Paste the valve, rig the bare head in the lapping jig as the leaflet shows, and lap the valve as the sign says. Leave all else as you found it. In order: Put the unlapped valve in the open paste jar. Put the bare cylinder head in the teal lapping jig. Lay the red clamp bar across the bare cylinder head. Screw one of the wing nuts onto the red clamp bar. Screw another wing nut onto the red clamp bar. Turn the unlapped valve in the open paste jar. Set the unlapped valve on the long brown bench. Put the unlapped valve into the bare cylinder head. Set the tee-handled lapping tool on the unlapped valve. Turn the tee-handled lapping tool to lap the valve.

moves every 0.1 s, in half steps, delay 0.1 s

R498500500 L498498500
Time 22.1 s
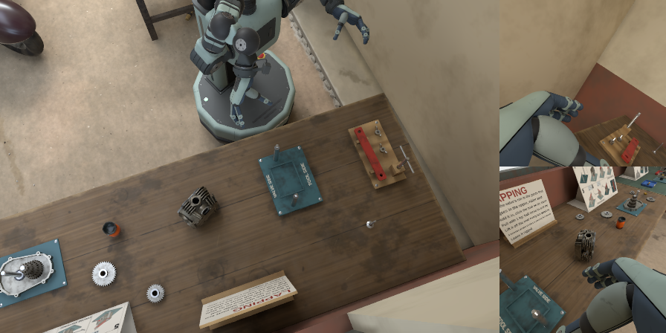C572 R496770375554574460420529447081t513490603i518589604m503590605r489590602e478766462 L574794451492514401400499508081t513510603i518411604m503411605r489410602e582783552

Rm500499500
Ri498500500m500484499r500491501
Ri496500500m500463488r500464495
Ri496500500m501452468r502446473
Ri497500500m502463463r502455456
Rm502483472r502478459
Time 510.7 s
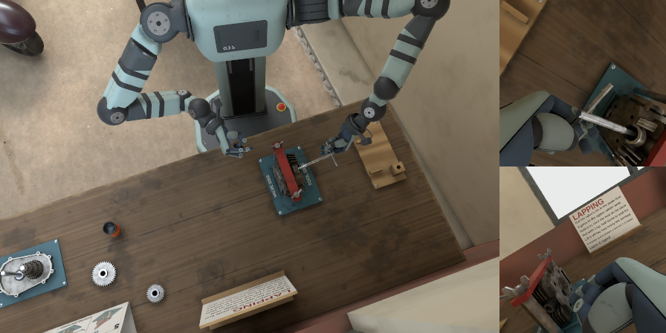C572 R492806363597516484483500401000t517537567i515540604m505537562r492534555e392784387 L547802356409528470465408520000t512448597i518464603m504474596r491463547e607721425

L519518495396530464500
L520516491397528466500
L522510488401526467500
L521508486408524469500
L521502486408524469500
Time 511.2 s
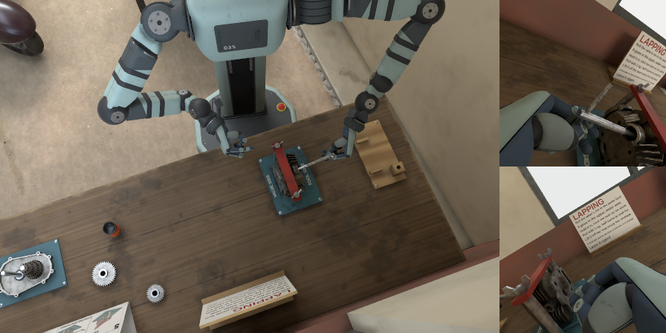C572 R492806363597517483483500401000t517537567i515540604m505537562r492534555e392784387 L549805354409529470462472588000t512448597i518464603m504474596r491463546e613740436

L517494487402528469500
L515490492418524475500i495515491
L511488503485502498500
L507488513550480519500
L504488517581470529500
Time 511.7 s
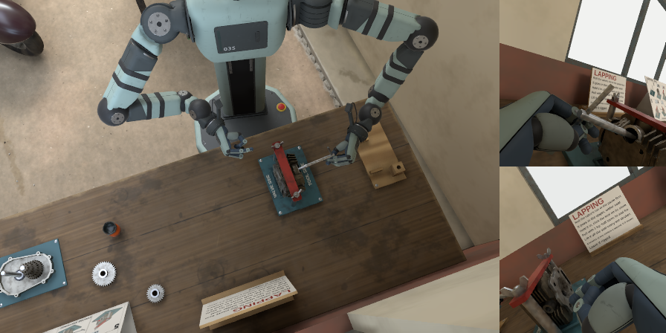C572 R492806362597517484483500401000t517537567i515540604m505537562r492534555e392784387 L550805351410530470475520595000t513448597i519463603m504474596r491463547e610749423

Re501498498 L504492517586470532500e516466583
L505492511588470532500
L504490509593468533500
L504490507599466533500
L506488507603466534500
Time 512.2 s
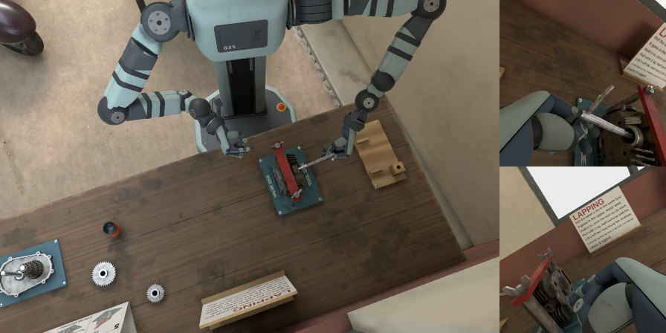C572 R492806363597517483483500401000t517537567i515540604m505537562r492534555e392784387 L548803355409529470458441569000t513448597i519463603m504474596r491463546e613738438

L507488502605464534500
L508486500610462535500
L510486500611462534500
L512488497612462536500
L513490495614460536500
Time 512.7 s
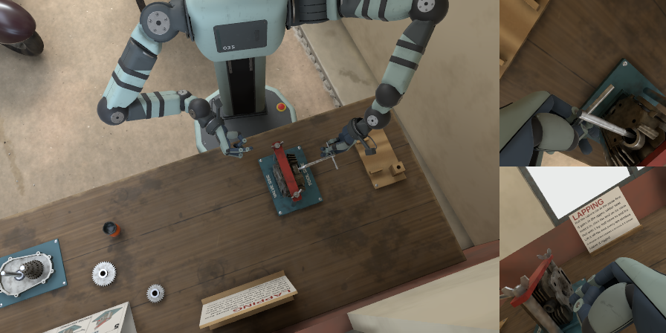C572 R492806362597517483483500401000t517537567i515540604m505537562r492534555e392784387 L547800355409529471477405478000t513448597i519463603m504474596r491463547e604719420

L513492495614460536500
L515494492614462536500
L515494492614462536500
L515494494603466532500
L510496508533486510500
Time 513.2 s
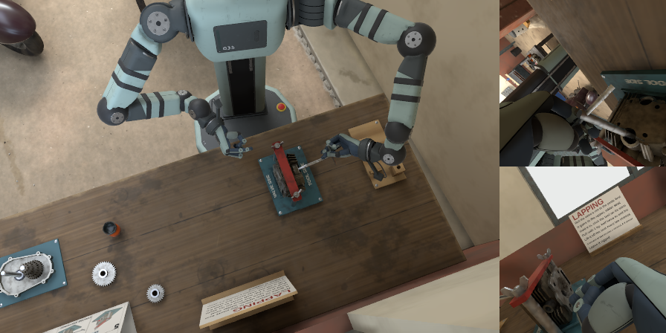C572 R492806362597517483483500401000t517537567i515540604m505537562r492534555e392784387 L547797352409529471519468407000t512448597i519464603m504474596r491463547e598729404

L507498521451512483500
L505502528403528466500
L509508527391534461500
L512514524390536461500
L515518519390536461500e528476573
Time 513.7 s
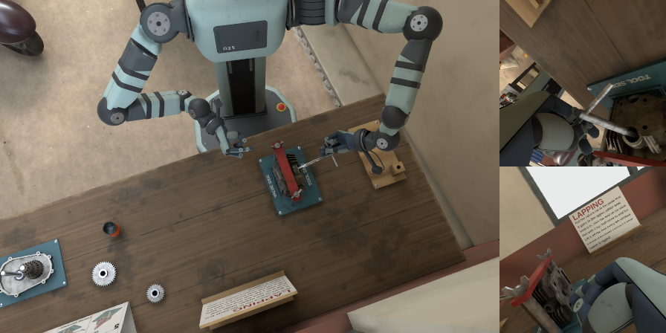C572 R492806362597516483483500401000t517537567i515540604m505537562r492534555e392784387 L546798355409529470497423436000t513448597i519464603m504474596r491463547e600722410

L518520514390534461500e536504578
L519522510390534461500
L520522505390532461500
L521520501392532463500
L522518497396530464500
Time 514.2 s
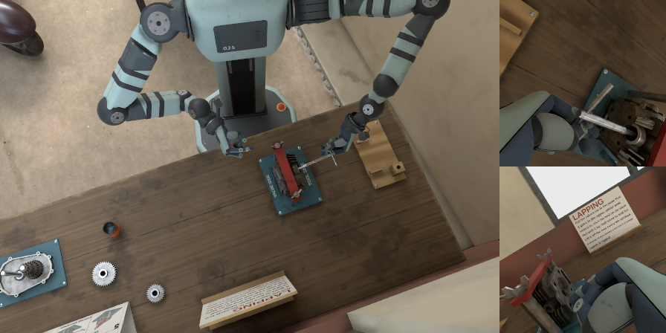C572 R492806362597517484483500401000t517537567i515540604m505537562r492534555e392784387 L547802356409529470462413533000t513448597i519464603m504474596r491463547e608724428

L521516493399528465500
L520512491403526466500
L522508488408524469500
L521504486410524471500
L519498485402528469500t507480484i495516490
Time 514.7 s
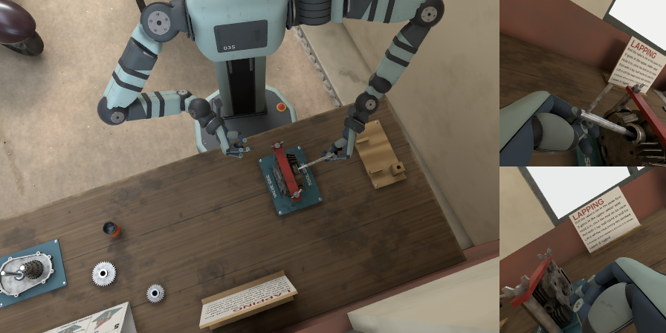C572 R492806362597517483483500401000t517537567i515540604m505537562r492534555e392784387 L549805353409530470466489593000t513448597i519464603m504474596r491463546e612743432

L516490488397530468500
L509492494426520477500
L500496498
L494498499490500500500
L489500499i495515491
